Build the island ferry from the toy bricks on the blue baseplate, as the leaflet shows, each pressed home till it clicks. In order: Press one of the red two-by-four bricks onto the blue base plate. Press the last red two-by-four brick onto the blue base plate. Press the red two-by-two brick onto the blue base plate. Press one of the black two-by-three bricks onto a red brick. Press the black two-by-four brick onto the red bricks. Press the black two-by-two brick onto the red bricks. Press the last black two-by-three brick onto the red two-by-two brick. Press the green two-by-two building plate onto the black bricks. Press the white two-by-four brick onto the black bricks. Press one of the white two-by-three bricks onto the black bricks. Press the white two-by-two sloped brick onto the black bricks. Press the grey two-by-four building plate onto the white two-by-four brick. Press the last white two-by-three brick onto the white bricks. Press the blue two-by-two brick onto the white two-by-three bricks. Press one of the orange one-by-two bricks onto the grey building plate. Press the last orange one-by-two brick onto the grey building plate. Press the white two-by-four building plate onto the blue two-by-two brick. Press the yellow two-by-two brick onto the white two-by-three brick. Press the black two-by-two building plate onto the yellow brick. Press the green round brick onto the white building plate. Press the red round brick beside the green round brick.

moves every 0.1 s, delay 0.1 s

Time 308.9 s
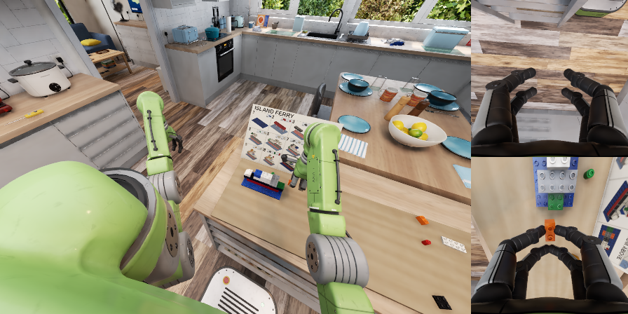C548 R560640336501600500541500591009t519489646i518514645m482504645r482494646e554606264 L428636372500600500458500409043t518530646i518471646m482470646r482530647e451599303

R473506505
R482506503
R489505501
R496504500
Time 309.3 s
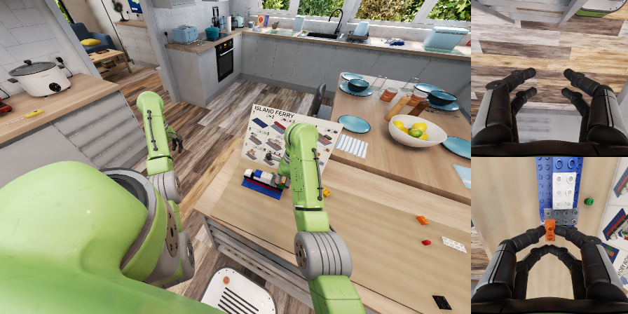C548 R550643339500600500542500591009t519489646i518514645m482504645r482494646e551609267 L428636372500600500458500409043t518530646i518471646m482470646r482530647e451599303

R499502499
hold
Rt500526485i500465479
hold
hold
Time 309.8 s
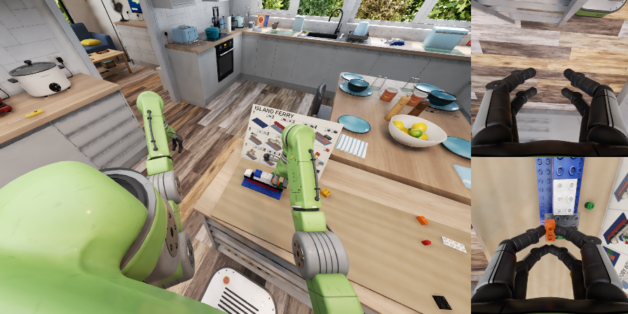C548 R549644339500600500542500591009t519489646i518514645m482504645r482494646e551609267 L428636372500600500458500409043t518530646i518471646m482470646r482530647e451599303

hold
hold
R501499498
R502499498
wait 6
R499500498
R498501498501500499500
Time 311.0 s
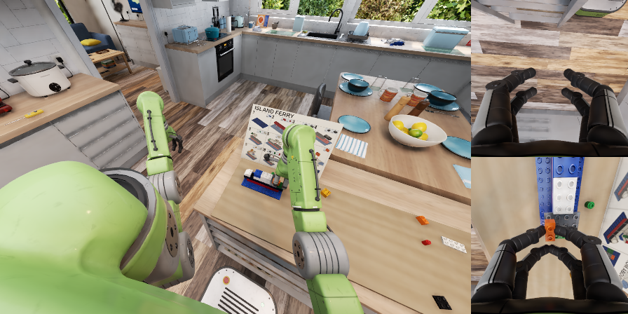C548 R550644339500600500542500591009t519489646i518514645m482504645r482494646e551609267 L428636372500600500458500409043t518530646i518471646m482470646r482530647e451599303

R497501498502500498500e497503498
R496501499503500498500e497502498
R496501499e497502498
R497501499502500499500e498502499
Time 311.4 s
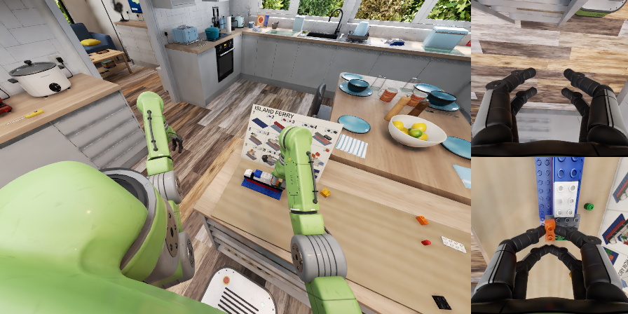C548 R548645339502600503542497591009t519489646i518514645m482504645r482494646e550611265 L428636372500600500458500409043t518530646i518471646m482470646r482530647e451599303

R499501499e498500499
R500501499501500499500e499499500
Re499500501
R500501498
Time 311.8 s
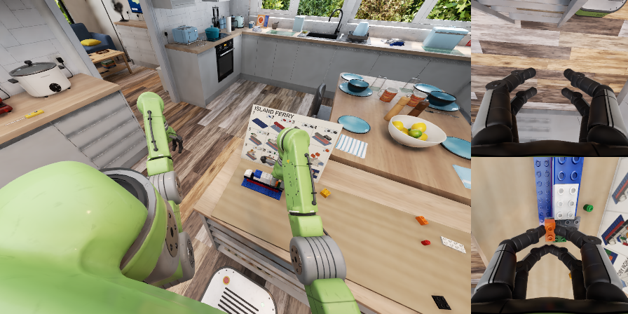C548 R547646339503600504542495591009t519489646i518514645m482504645r482494646e549611264 L428637372500600500458500409043t518530646i518471646m482470646r482530647e451600303

hold
R500500498
R500500498
hold
R501500498
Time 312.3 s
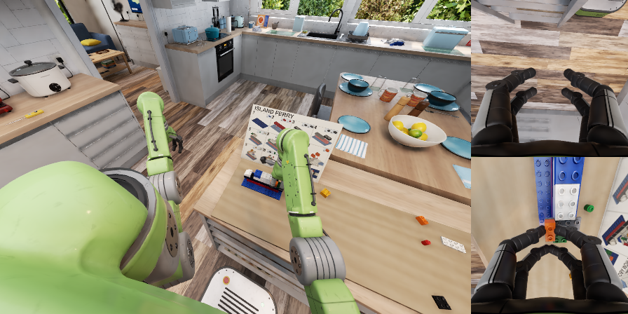C548 R547646339503600504542495591009t519489646i518514645m482504645r482494646e549612264 L428637372500600500458500409043t518530646i518471646m482470646r482530647e451599303

R501500499
hold
R500500499
R500502499
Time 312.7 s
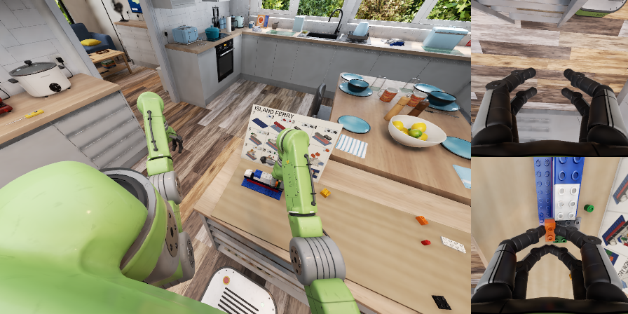C548 R548647339503600504542495591009t519489646i518514645m482504645r482494646e549612264 L428637372500600500458500409043t518530646i518471646m482470646r482530647e451599303

R500504499
R501505498
R501506498
R501505499
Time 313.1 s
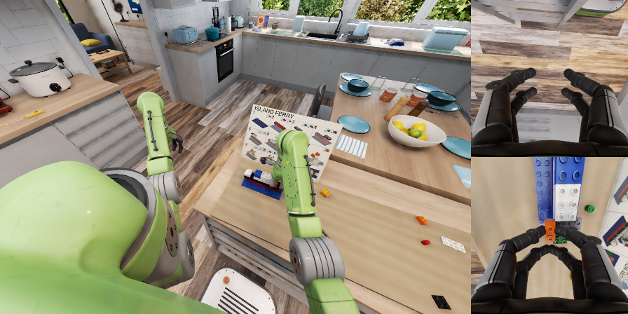C548 R547648339503600504542495591009t519489645i518514645m482504645r482494646e549613265 L428637373500600500458500409043t518530646i518471646m482470646r482530647e451599303

hold
hold
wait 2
R501502499t500514493i500481492m500481489r500519489
R501500499t500501500i500499500m500499500r500501500
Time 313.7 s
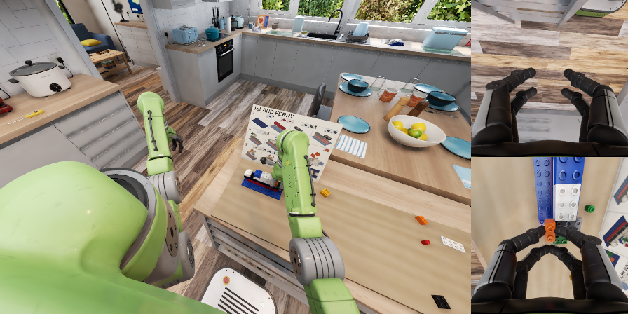C548 R548648340503600505542495591009t518489645i518514645m482504645r482494646e549613265 L428637373500600500458500409043t518530646i518471646m482470646r482530647e451600304

Rt500499500i500501500m500501500r500499500
Rt500499500i500501500m500501500r500499500
Rt500499499i500502500m500501499r500499499
R500500498t500498500i500502500m500502500r500498500
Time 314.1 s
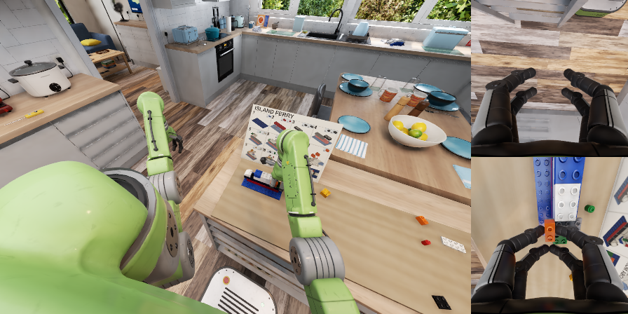C548 R548648339503600504542495591014t518486646i518516646m482506646r482492646e549613264 L428637373500600500457500409043t518530646i518471646m482470646r482530647e451599303

R500499498t500491500i500508500m500512500r500488500
Rt500491501i500510501m500514501
Rt500495501i500508501
Rt500500501i500501500r500495500
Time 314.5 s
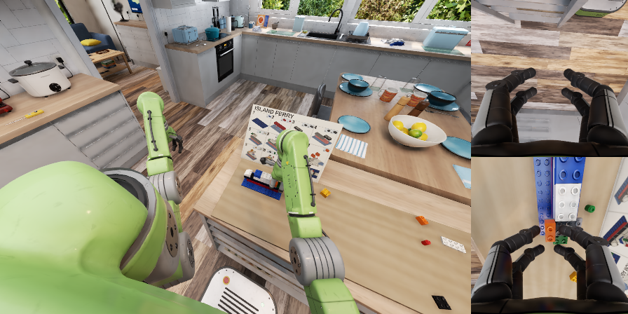C548 R547648339503600504542495591030t518478646i518524646m482517646r482482646e549613264 L428637372500600500458500409043t518530646i518471646m482470646r482530647e451599303

Rt500501500i500497500m500503500
Ri500496500
hold
R501496498
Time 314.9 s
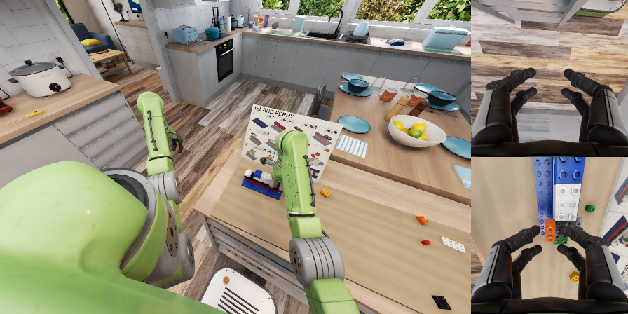C548 R547648339503600504542495591028t518479647i518522646m482521647r482478646e549613264 L428637372500600500458500409043t518530646i518471646m482470646r482530647e451599303

R501493499499500501500
R500489499
R500486499498500502500
R500484498498500502500
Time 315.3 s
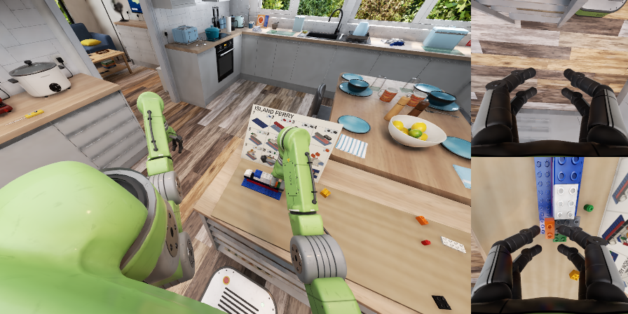C548 R547644339502600503542497591027t518479647i518521646m482521647r482478646e549609265 L428637372500600500458500409043t518530646i518471646m482470646r482530647e451599303

R501485498
R501487498499500501500
R501488499499500501500
R501492499499500501500
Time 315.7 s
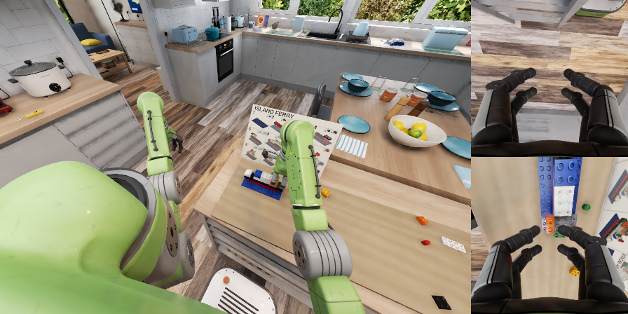C548 R547639339500600501542499591027t518479647i518521646m482521647r482478646e550605266 L428637372500600500458500409043t518530646i518471646m482470646r482530647e451599303

hold
hold
hold
B500496500
B500489500
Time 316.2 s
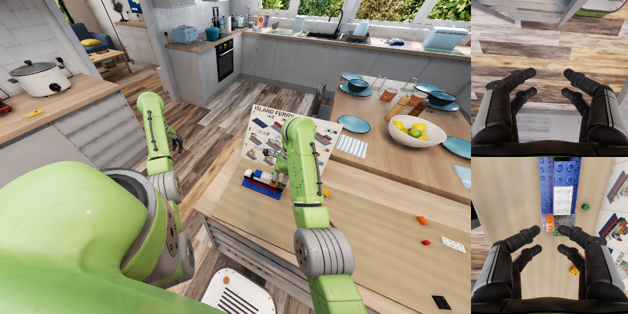C548 R548638339500600500542500591027t518479647i518521646m482521647r482478646e550603267 L428637372500600500458500409043t518530646i518471646m482470646r482530647e451599303

R501499498 B500479500
B500470500
B500462500
B500455500
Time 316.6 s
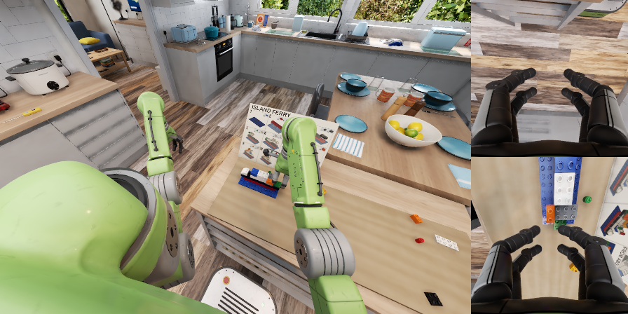C548 R549638339500600500542500591027t518479647i518521646m482521647r482478646e552603265 L429637372501600500457500409043t518530646i518471646m482470646r482530647e453599302

B500448500
B500442500
B500437500
B500433500
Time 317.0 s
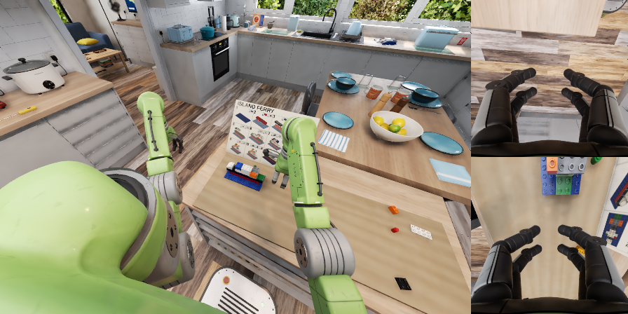C548 R548638339500600500542500591027t518479647i518521646m482521647r482478646e554603265 L429637372500600500457500409043t518530646i518471646m482470646r482530647e454599301

B500429500
B500426500
B500425500
B500425500
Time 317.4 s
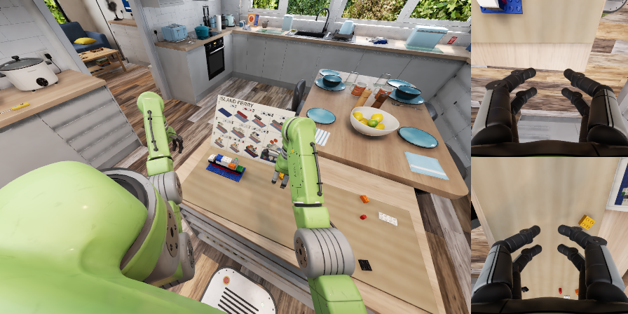C548 R548638339500600500542500591027t518479647i518521646m482521647r482478646e554603265 L429637372500600500457500409043t518530646i518471646m482470646r482530647e454599301

B500425500
B500427500
B499431500
B499435500
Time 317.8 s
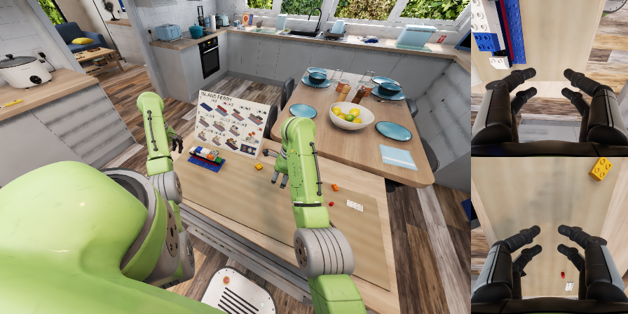C548 R547638339500600500542500591027t518479647i518521646m482521647r482478646e550603267 L428637372500600500458500409043t518530646i518471646m482470646r482530647e450599303

B500439500
B500445500
B500451500
B500459500
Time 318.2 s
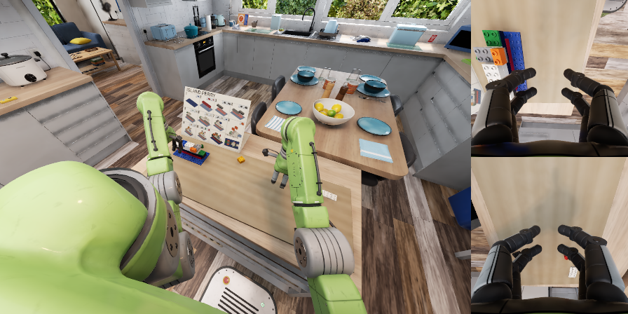C548 R547638339500600500542500591027t518479647i518521646m482521647r482478646e551603266 L428636373500600500458500409043t518530646i518471646m482470646r482530647e452600302

B500466500
B500475500
B500483500
B500492500
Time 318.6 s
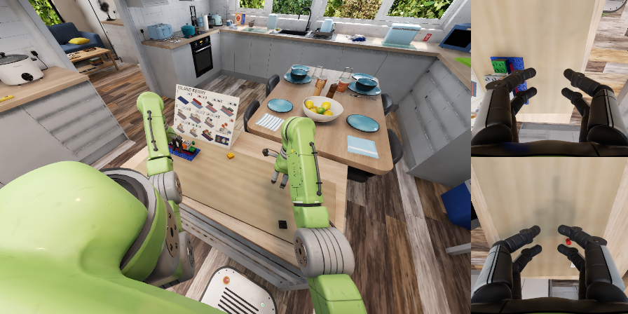C548 R547638339499600500542500591027t518479647i518521646m482521647r482478646e549603267 L428636373500600500458500409043t518530646i518471646m482470646r482530647e449600303

hold
hold
hold
hold
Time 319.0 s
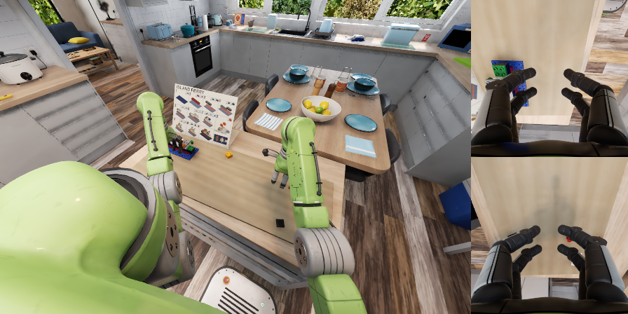C548 R547638339500600500542500591027t518479647i518521646m482521647r482478646e550603267 L428637372500600500458500409043t518530646i518471646m482470646r482530647e451599303

hold
R502499498500498500500
R502499499500495500500
R502499500500490500500e501494501 Le500501502
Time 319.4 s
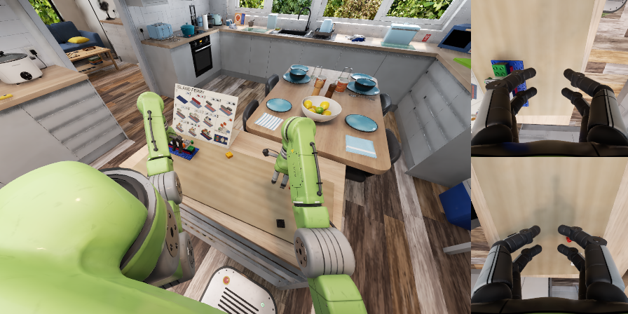C548 R547638339500600500541500591027t518479647i518521646m482521647r482478646e550603267 L428637372500600500457500409043t518530646i518471646m482470646r482530647e451599303

R503499501500486500500
R505499502500481500500
R507500502501476500500
R508499503501471500500
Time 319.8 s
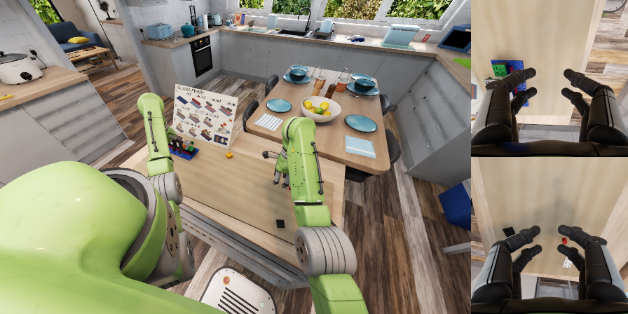C548 R549639340500600499523501597027t518479647i518521646m482521647r482478646e550601267 L428638372500600500458500409043t518530646i518471646m482470646r482530647e451600303

R508499504500468500500
R508499504500466500500
R508500504500466500500
R508499504501466500500
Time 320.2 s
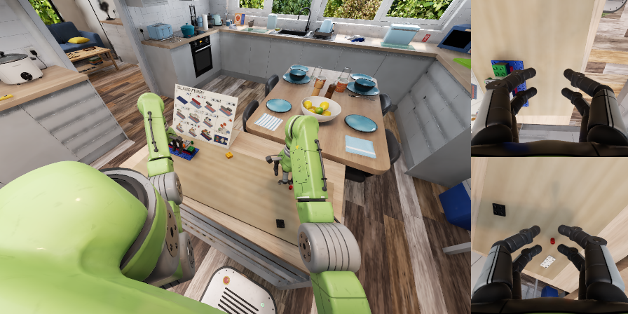C548 R552639342500600500473500596027t518479647i518521646m482521647r482478646e552598269 L428637372500600500457500409043t518530646i518471646m482470646r482530647e450600303

R509499504501466500500
R509499503500466500500
R509499504500466500500
R508499504500466500500
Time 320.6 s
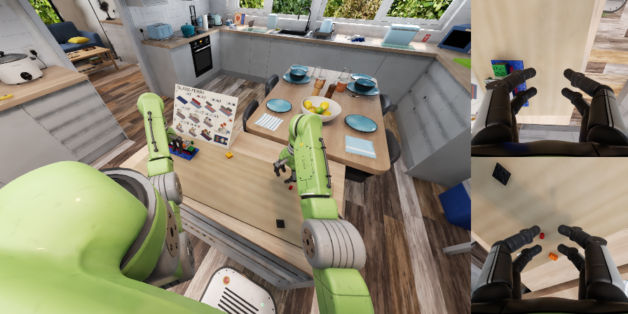C548 R555639344500600500435500576027t518479647i518521646m482521647r482478646e553596269 L428637372500600500458500409043t518530646i518471646m482470646r482530647e451600303

R508499504501466500500
R508499504501466500500
R509499504501466500500e504500506
R509499503500466500500e504501507
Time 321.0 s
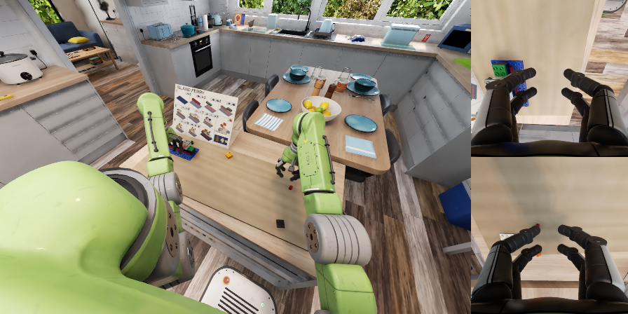C548 R558639347500600500407500537027t518479647i518521646m482521647r482478646e554593271 L428637372500600500458500409043t518530646i518471646m482470646r482530647e451600303

R509500503500466500500e504500507
R508498504500466500500e504497506
R508500504500466500500e504500506
R508499504501466500500e504499506
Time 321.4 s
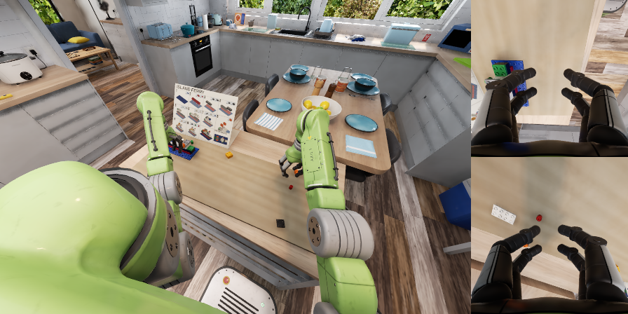C548 R562638349500600500401500489027t518479647i518521646m482521647r482478646e556592273 L428636372500600500458500409043t518530646i518471646m482470646r482530647e450600303

R509499504501465500500e504501507 Le500499501
R509499504501465500500
R509500504500466500500e504497506
R508499504500466500500e504498507 Le500499501
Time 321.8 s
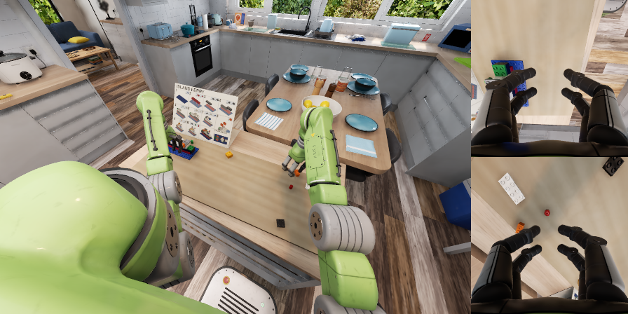C548 R565637351500600500417500444027t518479647i518521646m482521647r482478646e558591276 L428636372500600500457500409043t518530646i518471646m482470646r482530647e451599303

R508499504501466500500e504500507
R508499503501466500500e504500506 Le500499501
R509499503501466500500e504499506 Le500498501
R509499503500466500500e504498506
